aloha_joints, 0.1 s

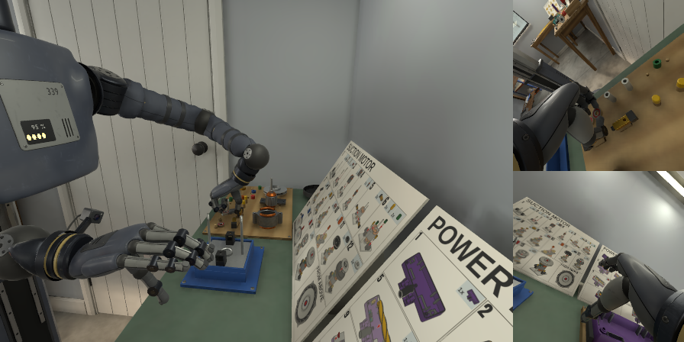R joints -30 12 -23 138 -50 -28 52, 414 -124 126, 76 11 -64, 65 -3 76, 96, tips 15 -12 123, 21 106 124, 4 106 125, -13 107 122, -28 104 102. L joints 61 53 -83 100 95 -104 -136, 373 290 19, 1 1 -100, 100 -8 1, 8, tips 18 -30 106, 18 -63 108, 6 -44 65, -10 -41 59, -21 -40 53. Torso joints 751. Base. Camera 561 -421 372, -12 95 -28, 99 12 -1
[1.061, 0.923, -1.443, 1.739, 1.650, -1.821, -2.376, 0.09, 0.018, -0.030, 0.106, 0.018, -0.063, 0.108, 0.006, -0.044, 0.065, -0.010, -0.041, 0.059, -0.021, -0.040, 0.053, -0.521, 0.208, -0.394, 2.414, -0.874, -0.496, 0.899, 1.00, 0.015, -0.012, 0.123, 0.021, 0.106, 0.124, 0.004, 0.106, 0.125, -0.013, 0.107, 0.122, -0.028, 0.104, 0.102, 0.751, 0.000, 0.000, 0.000]

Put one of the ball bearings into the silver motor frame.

[1.167, 0.893, -1.472, 1.784, 1.747, -1.851, -2.282, 0.00, 0.018, -0.033, 0.105, 0.018, -0.059, 0.106, 0.006, -0.044, 0.065, -0.010, -0.042, 0.058, -0.021, -0.040, 0.053, -0.521, 0.208, -0.392, 2.411, -0.874, -0.494, 0.902, 1.00, 0.015, -0.012, 0.123, 0.021, 0.106, 0.124, 0.004, 0.106, 0.125, -0.013, 0.107, 0.122, -0.028, 0.104, 0.102, 0.751, 0.000, 0.000, 0.000]
